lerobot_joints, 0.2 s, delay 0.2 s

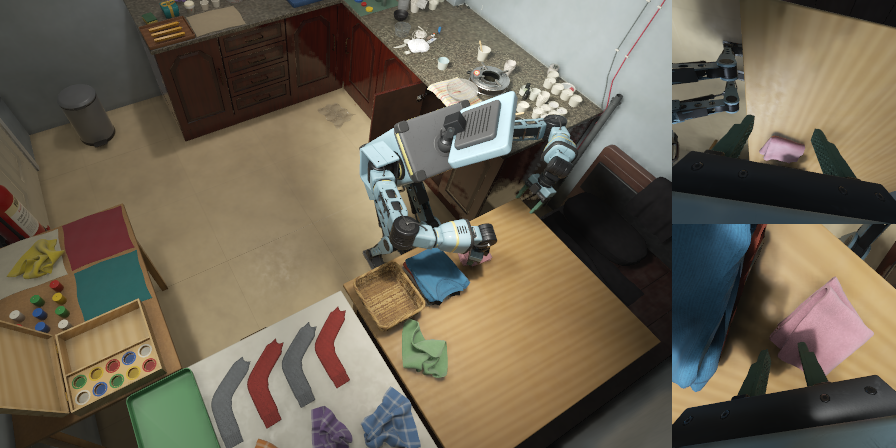R joints 133 20 -98 92 104 -81 25, 515 -41 823, -9 9 -99, -70 70 12, 39. L joints 135 73 -85 121 113 -86 -40, 430 283 908, 0 -34 -94, 100 0 0, 79. Torso joints 280. Base. Camera 1044 -974 2361, -49 27 -83, 45 89 3
{"right_j1.pos": 132.9, "right_j2.pos": 20.2, "right_j3.pos": -98.1, "right_j4.pos": 92.0, "right_j5.pos": 103.7, "right_j6.pos": -81.3, "right_j7.pos": 25.2, "right_grip.pos": 35, "left_j1.pos": 135.2, "left_j2.pos": 72.6, "left_j3.pos": -85.3, "left_j4.pos": 120.6, "left_j5.pos": 113.0, "left_j6.pos": -85.9, "left_j7.pos": -40.1, "left_grip.pos": 72, "t1.pos": 279.5, "forward.pos": 0.0, "left.pos": 0.0, "turn_left.pos": 0.0}

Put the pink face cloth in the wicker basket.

{"right_j1.pos": 135.8, "right_j2.pos": 17.3, "right_j3.pos": -98.2, "right_j4.pos": 95.7, "right_j5.pos": 102.8, "right_j6.pos": -82.6, "right_j7.pos": 17.2, "right_grip.pos": 39, "left_j1.pos": 135.3, "left_j2.pos": 72.6, "left_j3.pos": -85.2, "left_j4.pos": 120.6, "left_j5.pos": 113.0, "left_j6.pos": -85.9, "left_j7.pos": -40.1, "left_grip.pos": 72, "t1.pos": 279.3, "forward.pos": 0.0, "left.pos": 0.0, "turn_left.pos": 0.0}
